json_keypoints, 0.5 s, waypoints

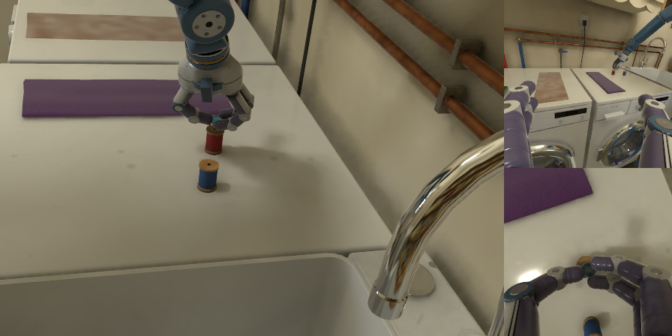R 677 -434 902, 39 7 -92, 43 -90 11, 5, tips 0 -13 130, 12 11 131, -12 6 130. L 610 337 1040, 40 -92 -6, -92 -40 5, 126, tips 0 75 145, 12 -74 147, -12 -74 147. Camera -51 -865 1371, 75 37 -54, 51 -85 12
{"right": {"points": [630.1, -443.1, 1012.2, 671.9, -423.0, 900.8, 682.5, -445.2, 903.6], "thumb": [0.0, -13.2, 129.7], "index": [11.5, 11.2, 131.3], "middle": [-11.5, 6.3, 129.6]}, "left": {"points": [562.9, 447.0, 1046.5, 543.4, 307.9, 1043.4, 677.2, 366.1, 1035.8], "thumb": [0.0, 75.1, 145.5], "index": [11.5, -74.1, 146.5], "middle": [-11.5, -74.1, 146.5]}}

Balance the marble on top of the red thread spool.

{"right": {"points": [630.4, -441.7, 1002.8, 673.6, -423.6, 891.8, 682.1, -441.6, 894.1], "thumb": [0.0, -8.3, 127.4], "index": [11.5, 3.1, 126.2], "middle": [-11.5, 6.4, 130.2]}, "left": {"points": [562.3, 446.8, 1046.7, 542.9, 307.7, 1043.6, 676.7, 365.9, 1036.0]}}
